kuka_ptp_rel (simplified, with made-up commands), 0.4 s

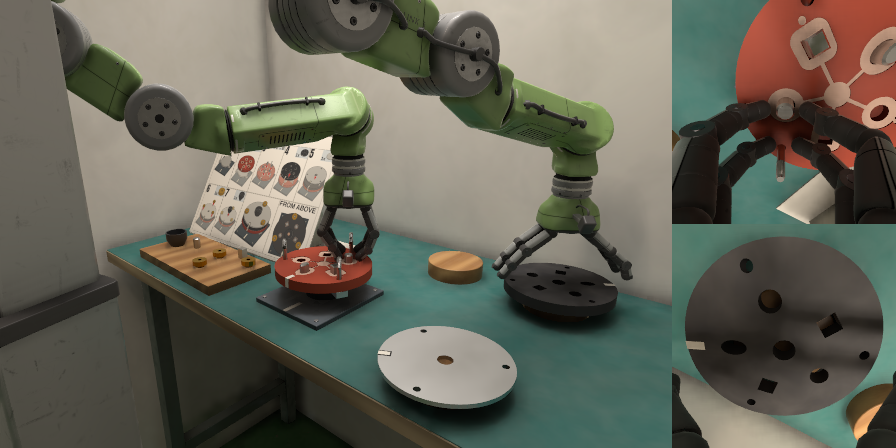R joints 28 30 30 15 154 89 8, 552 -454 57, 0 0 -100, -46 89 0, 126, tips 19 -101 127, 18 102 129, -18 102 129, -18 -101 130. L joints -40 6 33 56 39 -116 17, 432 -101 82, 0 0 -100, -46 89 0, 23, tips 18 20 146, 18 -19 146, -18 -15 145, -18 15 145. Torso joints 814. Base. Camera -304 -528 406, 81 50 -30, 52 -85 -2

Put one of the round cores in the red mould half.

R: PTP_REL {A1 0.01, A2 -0.21, A3 0.56, A4 -0.33, A5 0.00, A6 0.01, A7 -0.01}
L: PTP_REL {A1 0.17, A2 -1.19, A3 2.76, A4 1.86, A5 2.96, A6 -5.27, A7 2.29}
L: GRIP(27.7)
L: SET_thumb({thumb_x 0.0, thumb_y -2.5, thumb_z -0.8})
L: SET_index({index_x 0.0, index_y 4.3, index_z -1.0})
L: SET_middle({middle_x 0.0, middle_y 2.7, middle_z -0.8})
L: SET_ring({ring_x 0.0, ring_y -2.7, ring_z -0.9})
